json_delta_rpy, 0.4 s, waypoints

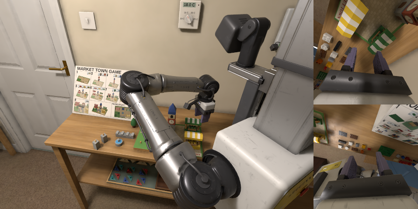R 212 -365 369, 0 0 -100, -19 -98 0, 51. L 346 -77 159, 0 0 -100, 98 -19 0, 45. Base. Camera -122 441 676, 72 -41 -56, -49 -87 1

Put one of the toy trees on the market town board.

{"right": {"position": {"x": 0.8, "y": 0.8, "z": -1.1}, "rotation": {"roll": 0.1, "pitch": -0.1, "yaw": 0.0}}, "left": {"position": {"x": 0.9, "y": 1.5, "z": 0.2}, "rotation": {"roll": -0.1, "pitch": 0.1, "yaw": 0.0}}, "base": {"forward": -5.0, "left": -6.9, "turn_left": 1.3}}
